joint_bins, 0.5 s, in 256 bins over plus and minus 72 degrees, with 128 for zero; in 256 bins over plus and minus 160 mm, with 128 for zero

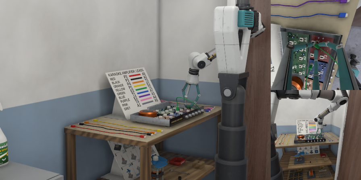R joints 89 81 -125 112 59 -51 -112, 473 -513 895, 22 -9 -97, -89 38 -24, 23, tips 0 -18 199, 15 9 199, -15 9 199. Torso joints 497. Base. Camera -606 1649 1345, 55 -82 -15, -83 -56 0

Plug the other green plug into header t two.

127 127 128 127 128 129 128 33 128 128 128 128 128 128 128 128 128 128 128 128 128
